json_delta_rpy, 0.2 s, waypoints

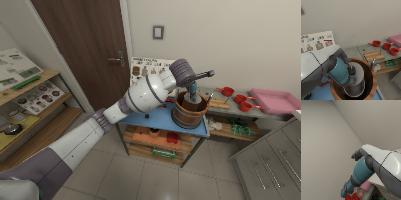R 458 -625 472, 94 29 -19, 34 -89 30, 119, tips 21 -14 152, 30 130 154, 6 130 155. L 711 -156 207, 1 -42 -91, -100 -1 0, 27, tips 22 -26 153, 22 -91 155, 9 -55 88. Base. Head 10 43. Camera 220 14 589, 72 13 -68, 17 -99 0

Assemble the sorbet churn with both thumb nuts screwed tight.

{"right": {"thumb": {"thumb_x": -0.1, "thumb_y": 0.0, "thumb_z": 0.0}}, "left": {"position": {"x": 0.0, "y": 0.0, "z": 0.1}, "thumb": {"thumb_x": 0.2, "thumb_y": -0.3, "thumb_z": 0.0}, "index": {"index_x": -0.1, "index_y": -0.9, "index_z": 0.0}, "middle": {"middle_x": 0.0, "middle_y": 0.0, "middle_z": 4.6}}, "base": {"forward": 0.0, "left": 0.1, "turn_left": 0.0}}
